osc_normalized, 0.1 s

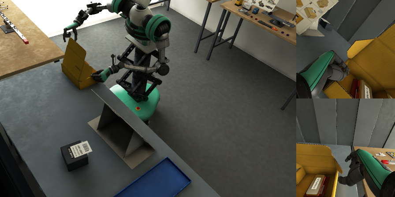R 558 -163 1013, 36 50 -79, 93 -27 25, 37, tips 15 11 125, 15 82 126, 7 43 74, -10 40 66, -21 39 60. L 564 105 878, 70 -66 -26, -69 -72 -2, 0, tips 11 -39 124, 17 -46 124, 6 -45 64, -10 -43 57, -22 -42 52. Base. Camera 1294 1306 2059, -54 -47 -70, -74 66 12

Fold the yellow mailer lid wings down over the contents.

[0.010, 0.063, 0.049, -0.101, 0.018, 0.056, 0.24, 0.000, 0.000, 0.000, 0.000, 0.000, 0.000, 0.000, 0.000, 0.000, 0.000, 0.000, 0.000, 0.000, 0.000, 0.000, 0.000, 0.000, 0.000, 0.000, 0.000, 0.000, 0.99, 0.003, -0.021, -0.009, 0.001, 0.019, -0.012, 0.000, 0.000, 0.000, 0.000, 0.000, 0.000, 0.004, 0.007, 0.001, 0.000, 0.000, 0.000]
